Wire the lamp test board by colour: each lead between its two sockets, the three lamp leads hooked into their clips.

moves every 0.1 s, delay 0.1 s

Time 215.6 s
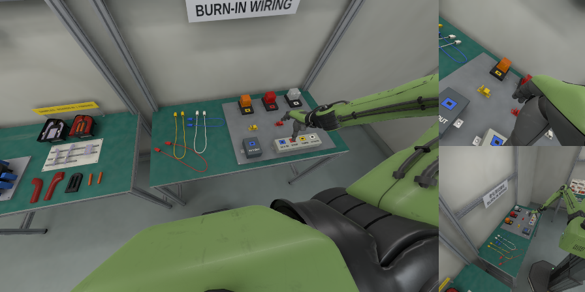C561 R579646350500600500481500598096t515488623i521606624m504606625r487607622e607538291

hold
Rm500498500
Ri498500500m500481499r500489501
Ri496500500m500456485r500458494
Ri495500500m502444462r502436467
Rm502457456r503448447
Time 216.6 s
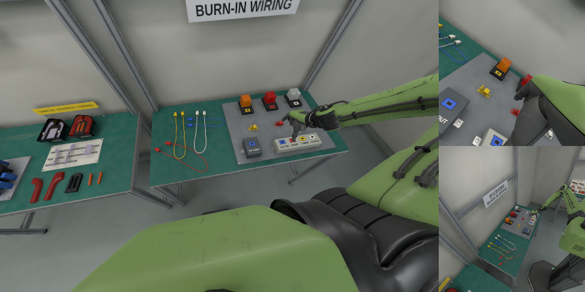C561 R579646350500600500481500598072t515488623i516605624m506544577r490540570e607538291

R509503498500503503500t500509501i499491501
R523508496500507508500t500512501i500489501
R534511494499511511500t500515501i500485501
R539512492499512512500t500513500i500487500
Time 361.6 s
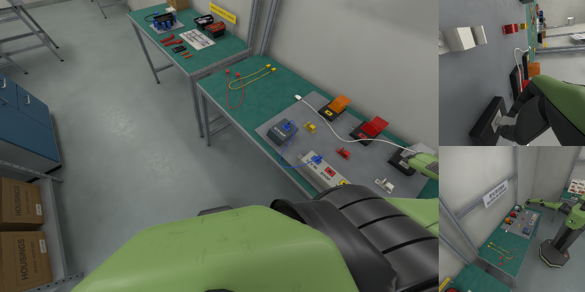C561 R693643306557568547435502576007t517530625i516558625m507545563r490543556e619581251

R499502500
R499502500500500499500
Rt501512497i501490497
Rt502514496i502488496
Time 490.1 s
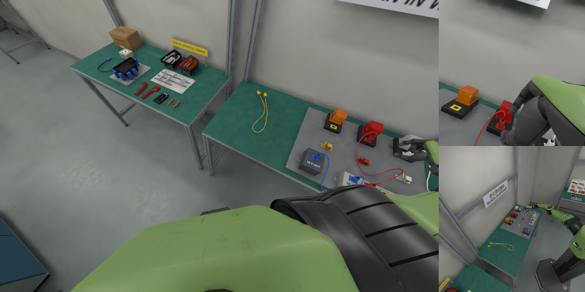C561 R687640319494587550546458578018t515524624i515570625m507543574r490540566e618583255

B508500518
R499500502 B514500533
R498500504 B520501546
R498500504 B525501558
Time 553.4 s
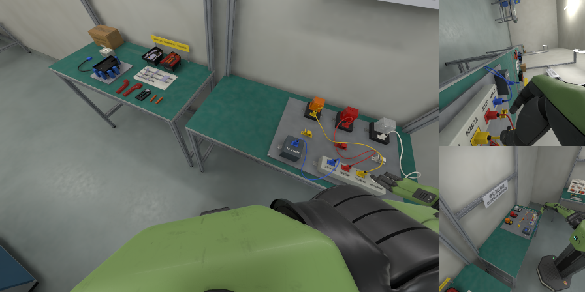C561 R657646289502568573405480522019t515524624i515571625m506544573r490540566e618585242

hold
R498498500
hold
hold
hold
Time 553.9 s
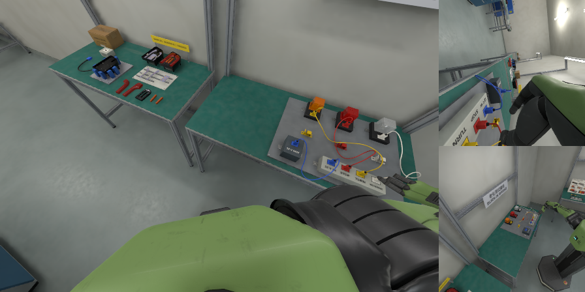C561 R656641287497567574405475518018t515524624i515570625m506543574r490540566e618584243

R499487518498495500500t500504500i500496500
R497473536496491499500
R494465547494489498500
R491465546494489497500t500503500i500496500
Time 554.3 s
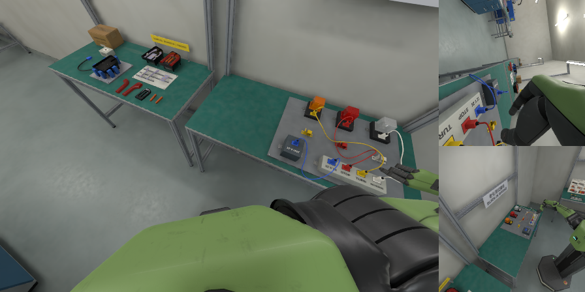C561 R654632298490570570403477509013t515527624i516567625m506543574r490540566e620576249

R488466544495489497500t500501500i500499500
R487466543495490497500t500505499i500494499m500500498r500500498
R485465543495490497500t500499500i499500500m499500500r500500501
R483464542495490496500t500503499i500496499m500500499r500500499
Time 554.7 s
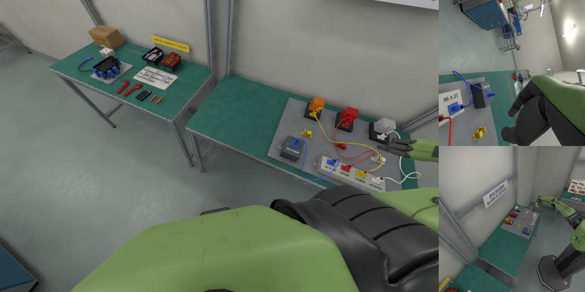C561 R649619316484576563402482496008t515530624i515563625m506543573r490540565e621563260

R482464540495491496500t500500501i500501501m500500501r500500501
R480463539495492496500t500502500i500498500
R479462537495492496500t500505499i500495499m500500498r500501498
R478461535496493495500t500499500i500501500m500500501r500500501e489472527
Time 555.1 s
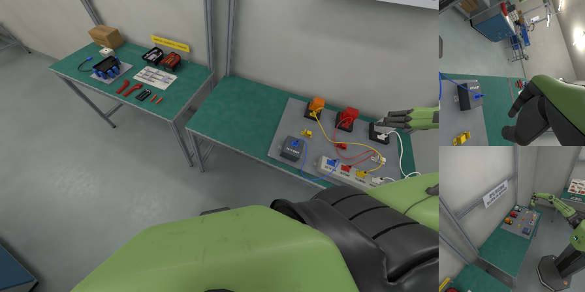C561 R641604332481582554402487485006t515531624i515561625m506543573r490540565e619551272

R477460533496493495500r500500501
R475458532497493495500t500497501
R473460529497494495500
R475461526497495495500
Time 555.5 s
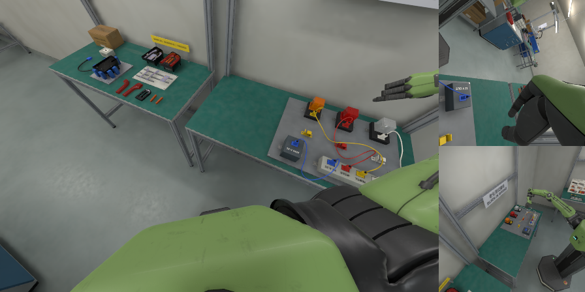C561 R631588345483586548403493477009t515530624i516564625m506543575r490540566e613539281

R483474516498497497500
hold
hold
hold
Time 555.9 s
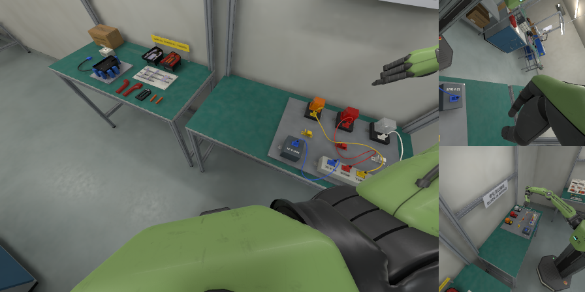C561 R627582349484587546403496474009t515530624i516564625m506543575r490540566e610534284

hold
hold
R498500501
hold
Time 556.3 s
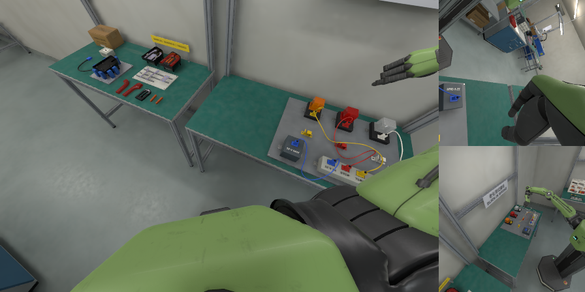C561 R627582349484587546403496474009t515530624i516564625m506543575r490540566e611534284

hold
hold
B503500497
B513500488
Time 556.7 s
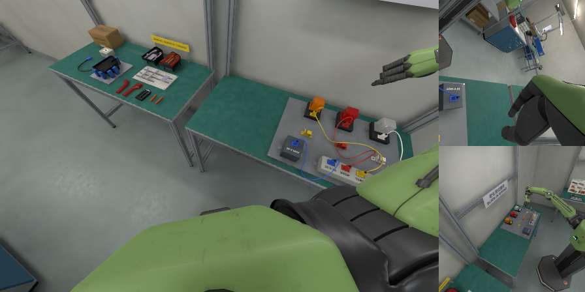C561 R626582349484587546403496474009t515530624i516564625m506543575r490540566e610534284

B528499474
R500501503 B542498460
R501502504 B554498449
B561497444
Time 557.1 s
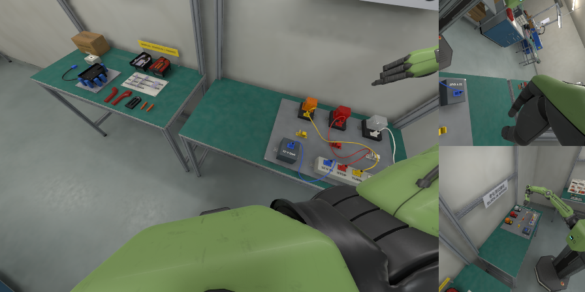C561 R627582349484587546403496474009t515530624i516564625m506543575r490540566e611534284

B565496440
B563496440
R501500499 B559497446
B550498455
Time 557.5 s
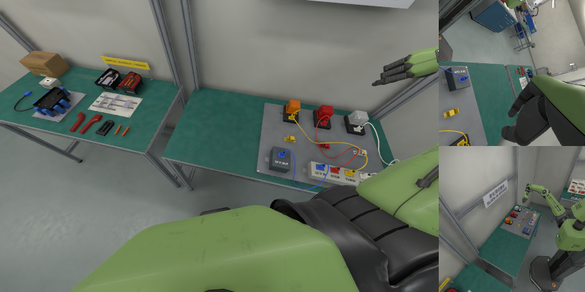C561 R627582348484587546403496474009t515530624i516564625m506543575r490540566e611534284

B539498465
B525499477
R499498497
hold
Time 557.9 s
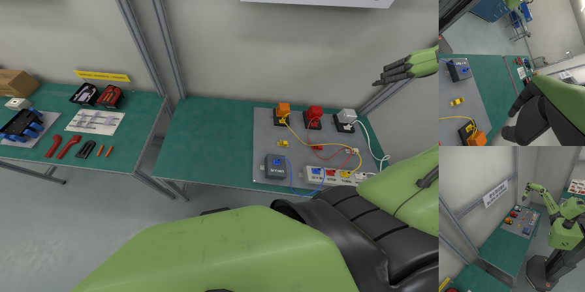C561 R627582348484587546403495474009t515530624i516564625m506543575r490540566e610534283

R498498498
hold
hold
hold
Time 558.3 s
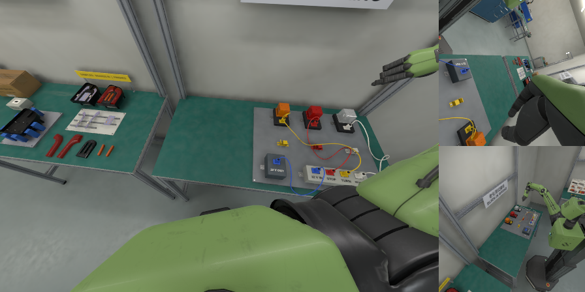C561 R626582349484587546403496474009t515530624i516564625m506543575r490540566e610534284

R500501500
R499504499e500505500
R499510499e500511500
R500516500e500517500
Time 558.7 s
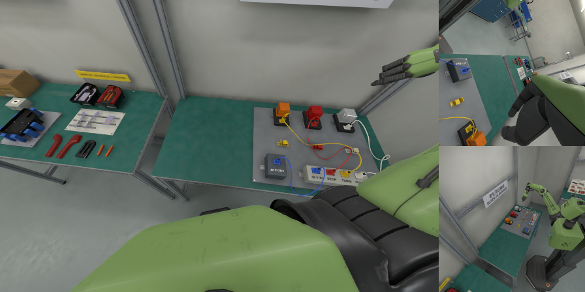C561 R626582349484587546403496474009t515530624i516564625m506543575r490540566e611534284

R501521501e500520500
R500525500e501523500
R499528499e501524499
R499525500e500523500
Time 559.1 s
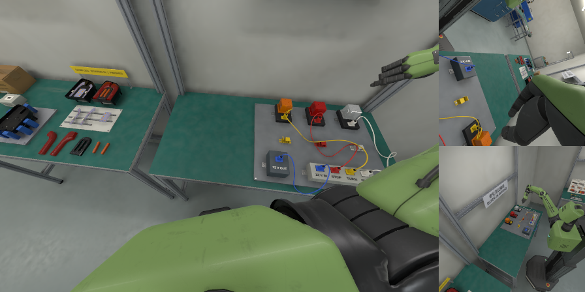C561 R626584349484587546403495474009t515530624i516564625m506543575r490540566e611535284

R499522501e500522500
R499520501e500522500
R499521500e500522500
R500522500e500522500
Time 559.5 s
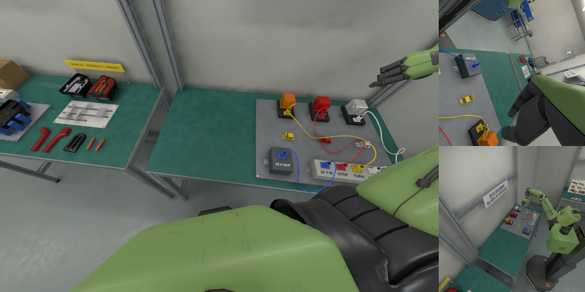C561 R626583349484587546403495474009t515530624i516564625m506543575r490540566e611535284

R500521500e500522500
R500522500e500522500
R500521500e500521500
R500522500e500521500
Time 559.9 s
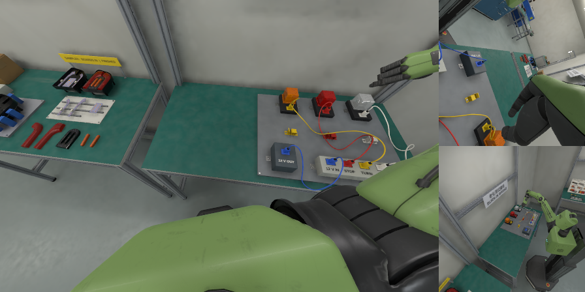C561 R626584349484587546403496474009t515530624i516564625m506543575r490540566e611534284

R500520500e500521500
R499521500e500522500
R499521500e500522500
R500523500e500522500
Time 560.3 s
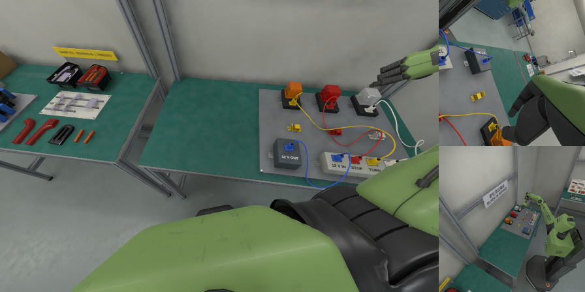C561 R626584349484587546403496474009t515530624i516564625m506543575r490540566e611535284

R500521500e500521500
R500521500e500521500
R499520500e500521500
R500520500e500521500
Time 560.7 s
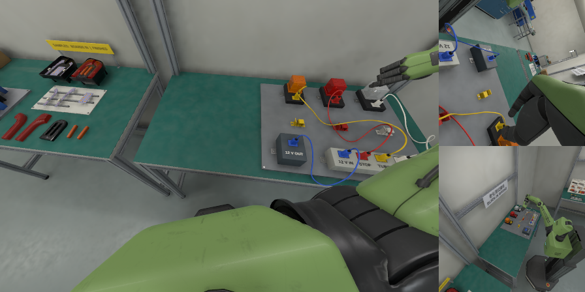C561 R626584349484587546403496474009t515530624i516564625m506543575r490540566e611535284

R500520500e500521500
R500517500e499520500
R499513500e499518501
R499507500
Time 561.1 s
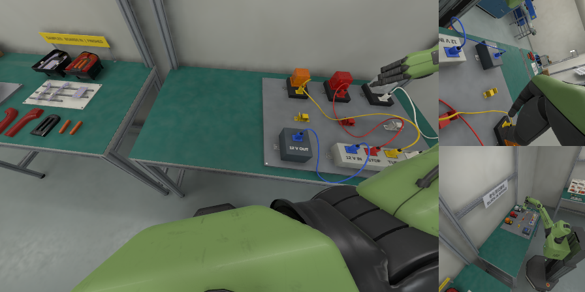C561 R626582349484587546403496474009t515530624i516564625m506543575r490540566e610534284

hold
hold
hold
hold
R483497513497497496500
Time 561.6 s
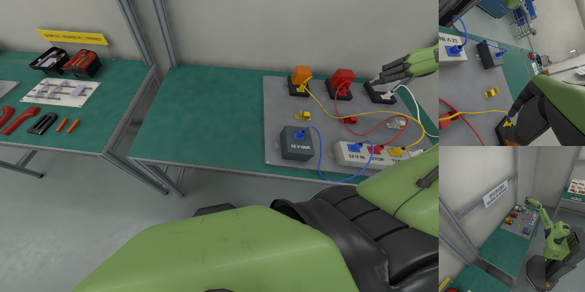C561 R626582349484587546403496474009t515530624i516564625m506543575r490540566e610534284

R465494525494494493500
R453492531493492490500
R452493529493492490500
R453495526494493490500
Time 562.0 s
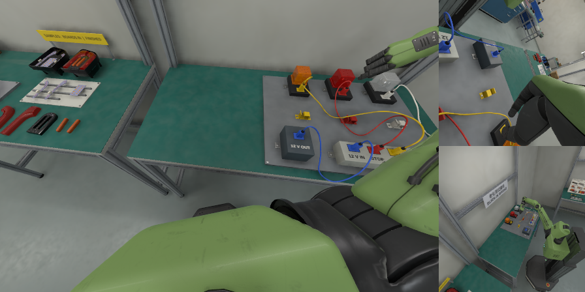C561 R613580358489592538406503466009t515530624i516564625m506543575r490540566e601526293

R453499525494494490500
R453506523494494489500
R456515520495494489500
R466530515496495490500
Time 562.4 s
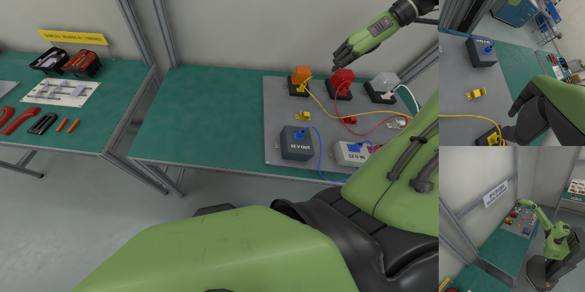C561 R594581368501596529411514457009t515530624i516564625m506543575r490540566e588519303

R479540509496496492500
R491539504497497495500
R497530501499498497500
R500516500
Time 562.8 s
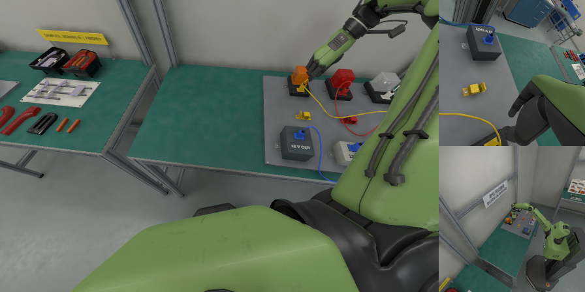C561 R586596371510597524415521452009t515530624i516564625m506543575r490540566e582523309

hold
R500500499
hold
R500501500499501500500
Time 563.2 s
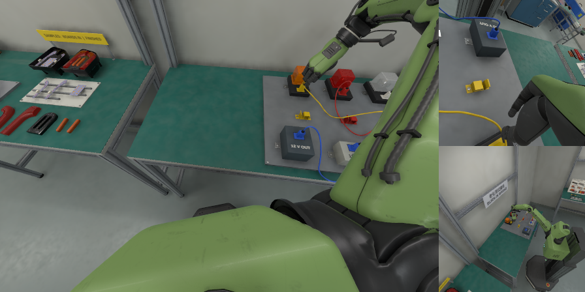C561 R586598371510596525415521451009t515530624i516564625m506543575r490540566e582524309

R504507499495503497500
R507515498490504495500
R506522498492504495500
R503525498496503496500
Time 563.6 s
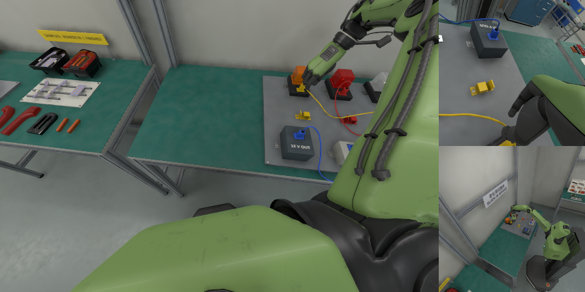C561 R589604369516598515414522453009t515530624i516564625m506543575r490540566e580529313

R502516498
R501506499
hold
hold
Rt500505500i500496500
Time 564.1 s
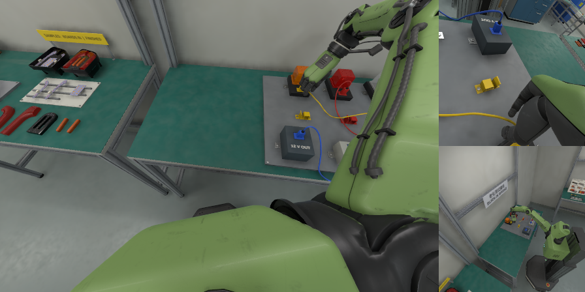C561 R589608369518597514414523454009t515530624i516564625m506543575r490540566e579531314

hold
Ri500496500
Rt500504500i501495500
Rt500504500
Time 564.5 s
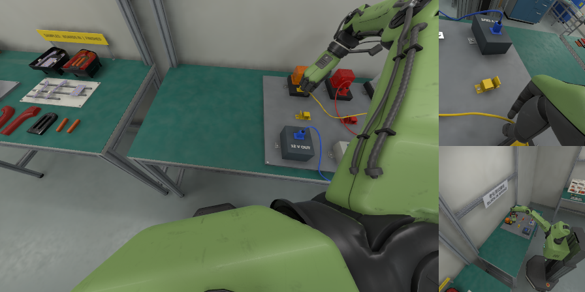C561 R589608369518597514414523454001t515535624i516559625m506543575r490540566e579531314

Rt500504500i501495500
Rt500504500i500495500
Rt500504500i500495500
Rt499505500i500495500
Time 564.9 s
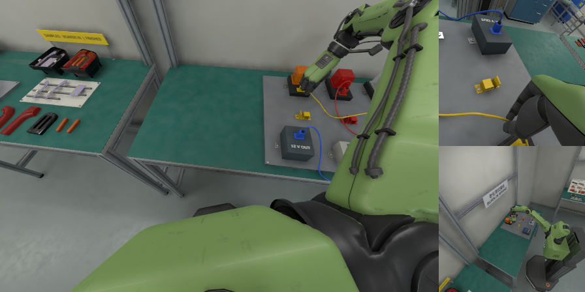C561 R589608369518597514414523454000t515538625i516554626m506543575r490540566e579531314

Rt500506500i501494499
Rt500508499i501493498
Rt500507499i501496499
Rt500508497i501491497m500500499r500500499
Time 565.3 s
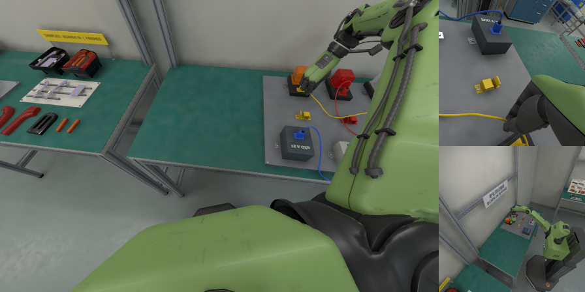C561 R589608369518597514414523454000t515540626i516554626m506543575r490540566e579531314

Rt500511496i502488496m500500497r500500497
hold
Rm500500497r500500497
Rm500500497r500500497
Rm500500497
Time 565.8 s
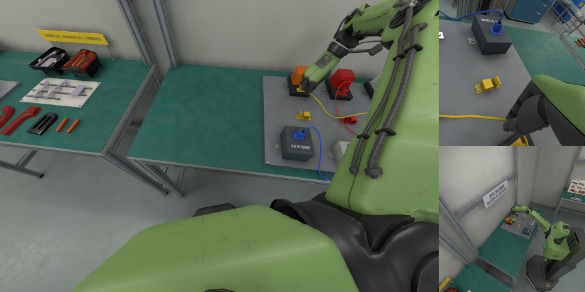C561 R589608369518597514414523454000t515540625i516554626m506543571r490540563e579531314

Rm500500497r500500497
Rm500500497r500500497
Rm500500497r500501497
R498499500501501501500m500500497
